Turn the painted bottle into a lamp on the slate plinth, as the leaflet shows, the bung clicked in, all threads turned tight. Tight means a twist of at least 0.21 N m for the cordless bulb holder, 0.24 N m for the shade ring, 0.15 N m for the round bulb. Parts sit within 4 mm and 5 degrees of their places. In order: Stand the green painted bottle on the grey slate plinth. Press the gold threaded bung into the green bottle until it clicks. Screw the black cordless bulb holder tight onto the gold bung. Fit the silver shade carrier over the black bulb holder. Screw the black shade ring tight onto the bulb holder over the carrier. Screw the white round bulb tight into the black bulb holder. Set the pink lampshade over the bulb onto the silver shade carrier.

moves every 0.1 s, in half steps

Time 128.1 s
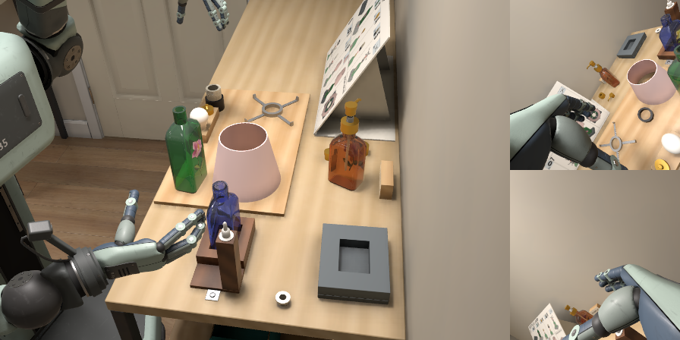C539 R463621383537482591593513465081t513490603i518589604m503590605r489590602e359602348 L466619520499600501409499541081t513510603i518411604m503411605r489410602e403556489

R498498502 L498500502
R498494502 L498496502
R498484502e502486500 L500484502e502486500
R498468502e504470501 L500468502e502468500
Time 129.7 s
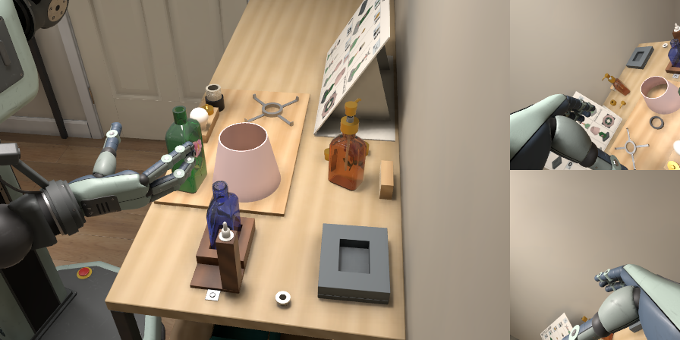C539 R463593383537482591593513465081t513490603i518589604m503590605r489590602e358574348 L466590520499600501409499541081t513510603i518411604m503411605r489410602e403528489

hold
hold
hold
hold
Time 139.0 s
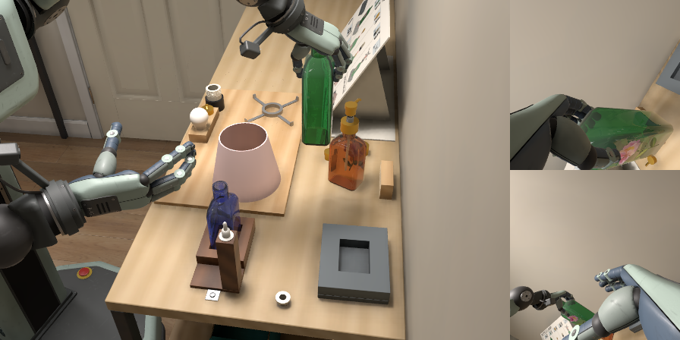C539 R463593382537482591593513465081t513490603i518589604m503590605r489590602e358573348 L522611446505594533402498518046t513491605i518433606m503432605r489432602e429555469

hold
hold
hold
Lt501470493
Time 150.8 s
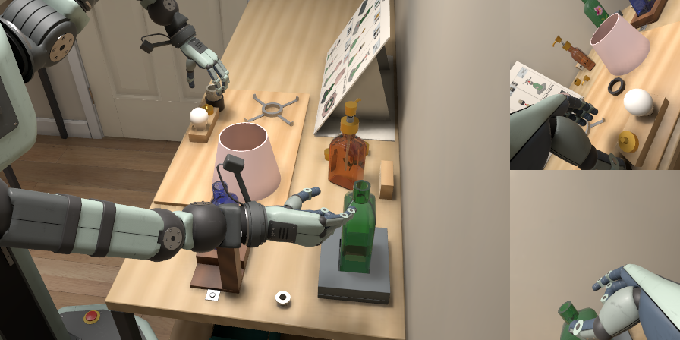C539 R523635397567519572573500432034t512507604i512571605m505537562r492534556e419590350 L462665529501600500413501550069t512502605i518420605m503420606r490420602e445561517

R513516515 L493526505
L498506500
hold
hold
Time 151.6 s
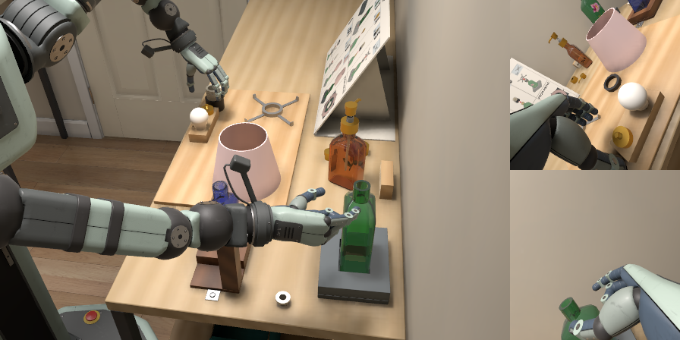C539 R524636398567519572573500432034t512507604i512571605m505537562r492534556e420593352 L462667530500600500414500550069t512502605i518420605m503420606r490420602e445563519

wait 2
R496498500
L498498500
Li500499500
Lt500502500i500497500m500499500r500506500
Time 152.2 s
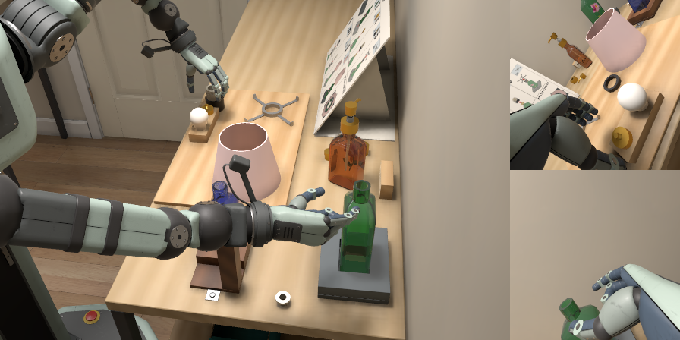C539 R524636398567519572573500432034t512507604i512571605m505537562r492534556e420592352 L462667529500600500414500550069t512502605i518420605m503420606r490420602e445563518

Lt500505500i501494500m501496500r500528493
Lt500507499i502493499m502492500r501543473
Lt500506499i502494499m502492500r502536459
Lt500504499r501516465
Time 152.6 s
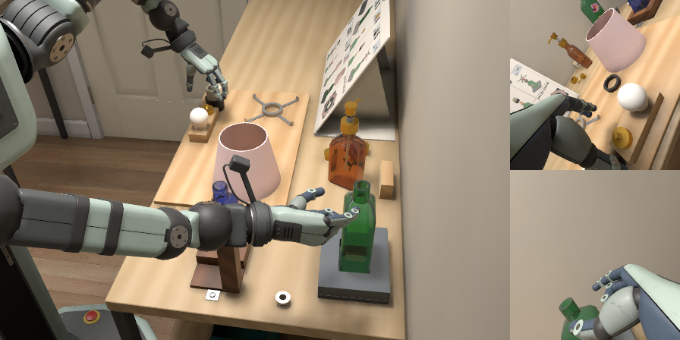C539 R524636398567519572573500432034t512507604i512571605m505537562r492534556e420592352 L462667529500600500414500550081t512509604i520412605m505412606r491465569e445563518

Li500498499r501503480
hold
Lr500500497
L496506498t500497501i500506501m500503500
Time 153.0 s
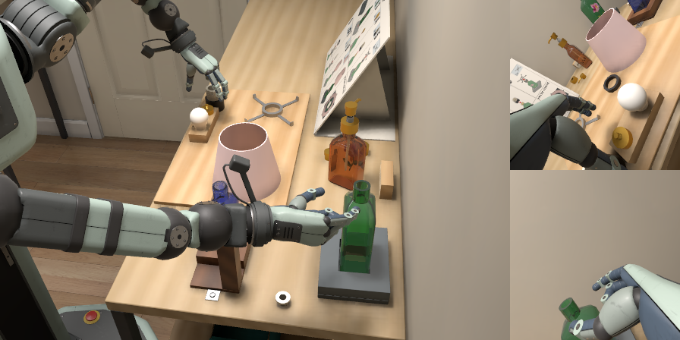C539 R524636398567519572573500432034t512507604i512571605m505537562r492534556e420592352 L462667529500600500414500550081t512510603i520412604m505411606r491466556e445563518

L494522497t500494501i500510501m500507499r500500499
L492536497t500491501i500512501m500509500
L494540497t500489500i500511500m500510500
L498536500t500489500i500505500m500511500
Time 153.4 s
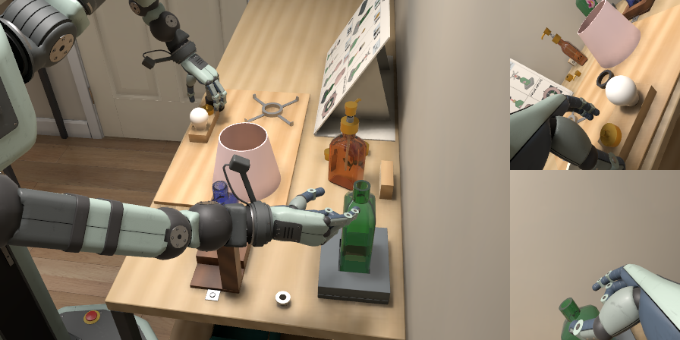C539 R524636398567519572573500432034t512507604i512571605m505537562r492534556e420592352 L461675529500600500414500550062t512499605i520426605m505422605r491466555e445568521

L498528500t500496500i500505500m500505500
L496516498t500496500m500504500
L498506498t500496500i500502500
Lt501484499i500506500m500507499r500500498
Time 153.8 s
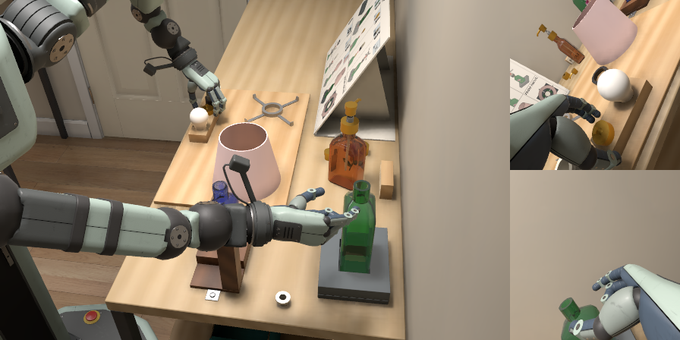C539 R524636398567519572573500432034t512507604i512571605m505537562r492534556e420592352 L461678529500600500414500550051t512493605i520429605m505428605r491466555e444571523

Lt500499500i500501500m500502500r500501500
Lt500502500i500499500r500500501
Lr500500501
hold
L496496500
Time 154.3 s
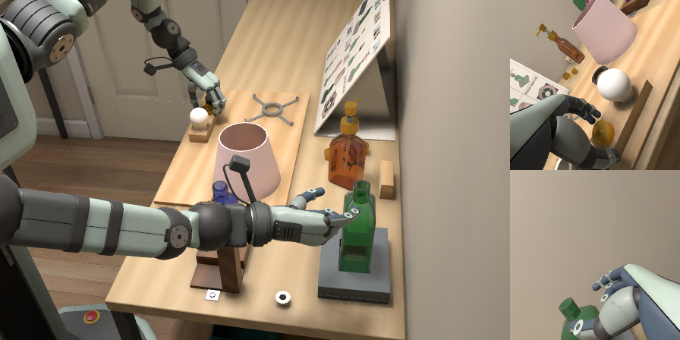C539 R524636398567519572573500432034t512507604i512571605m505537562r492534556e420592352 L461678529500600500414500550049t512491605i520430605m505429605r491466556e444571523

hold
hold
hold
Lt500496500i500503500m500504500
Lt500493500i500507500m500507500
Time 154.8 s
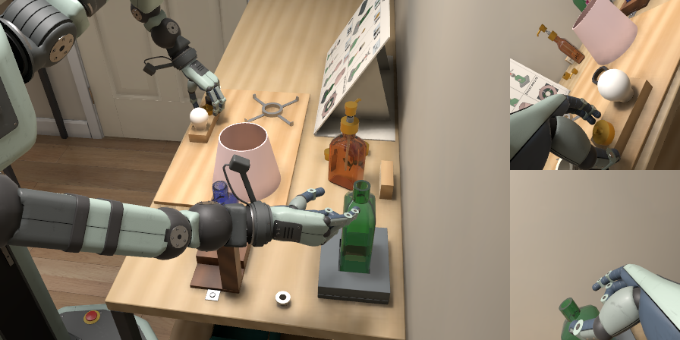C539 R524636398567519572573500432034t512507604i512571605m505537562r492534556e420592352 L461678529500600500414500550048t512491605i520430605m505430605r491466556e444571523

Lt500490500i500510500m500510500
Lt500489500i500511500m500511500
Lt500498500i500503500m500501500
Lt500496499i500502499m500503499r500500499
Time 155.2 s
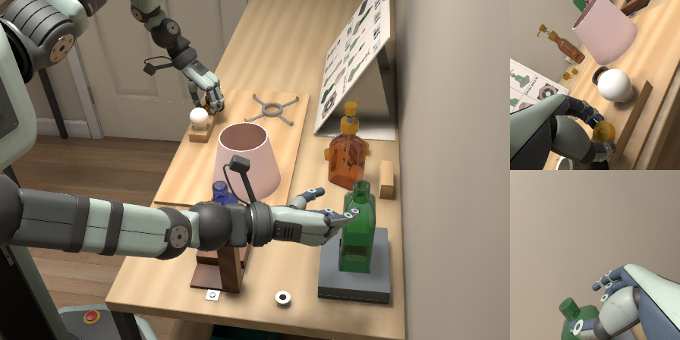C539 R524636398567519572573500432034t512507604i512571605m505537562r492534556e420592352 L461678529500600500414500550030t512482605i520440606m505439606r491466555e444571523

Lt501491498i499504499m500505498r500500497
Lt501487497i499506499m500507498
Lr500500498
L498496498t501488497i500508498m500508498r500500498
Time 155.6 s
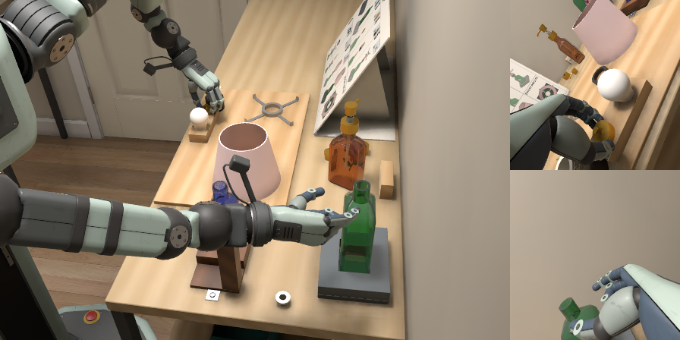C539 R524636398567519572573500432034t512507604i512571605m505537562r492534556e420592352 L461678529500600500414500550026t513479604i520441605m505441605r491466553e444571523

Lr500500498
Lt501488497r500500498
L496486500t501487497r500500498
L496470500
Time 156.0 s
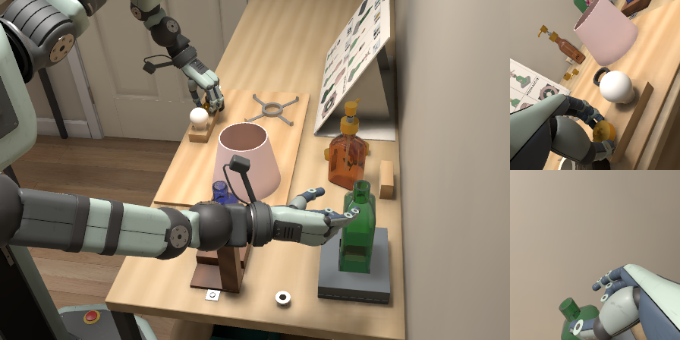C539 R524636398567519572573500432034t512507604i512571605m505537562r492534556e420592352 L461677529500600500414500550025t513480604i521442605m505441605r492466550e445570523

L498452498500502500500r500499498
L498438496500504500500
L512432481500508496500
L530436459499510490500r500499499
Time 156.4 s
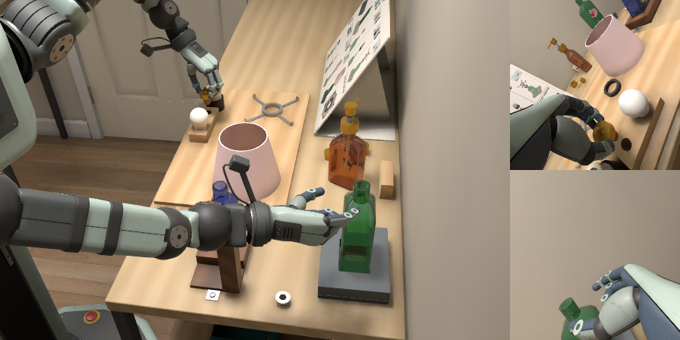C539 R524636398567519572573500432034t512507604i512571605m505537562r492534556e420592352 L463664526502600500416502554025t513480604i521442605m505442605r491465548e446562517

L546444440499510486500
L553448431502510484500
L555450427502512482500e500456456
L555452425502512482500
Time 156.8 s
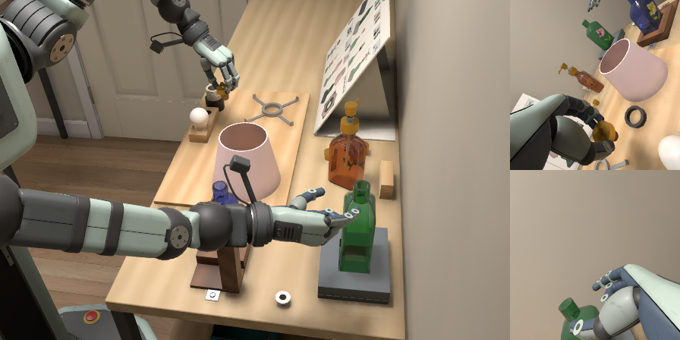C539 R524636398567519572573500432034t512507604i512571605m505537562r492534556e420592352 L474654514512599500420510559025t513480604i521442605m505442605r491464548e447552507

L555454425500512482500
L557454425502512482500
L560454423502510482500
L558454421502510484500
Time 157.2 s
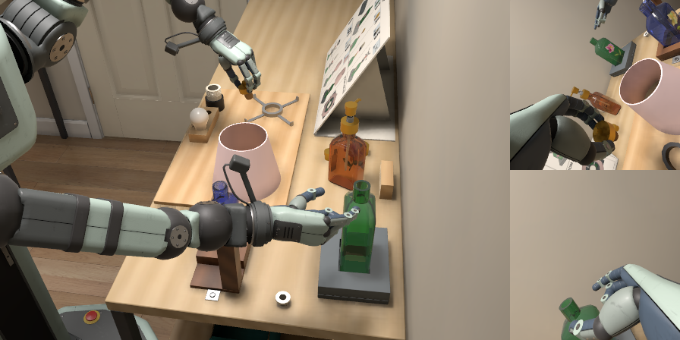C539 R524636398567519572573500432034t512507604i512571605m505537562r492534556e420592352 L488645498525597500427519566025t513480604i521442605m505442605r491464548e447545496

L556456421503512486500
L554458419503512488500
L554460417503510490500
L552460417503510492500
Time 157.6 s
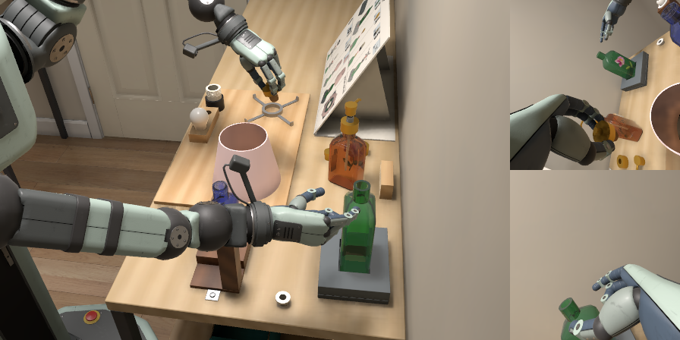C539 R524636398567519572573500432034t512507604i512571605m505537562r492534556e420592352 L502636478534594500436523573025t513480604i521442605m505442605r491464548e447540483

L552462415505510494500
L551466410504512496500
L549468408504512500500
L547470408504510504500
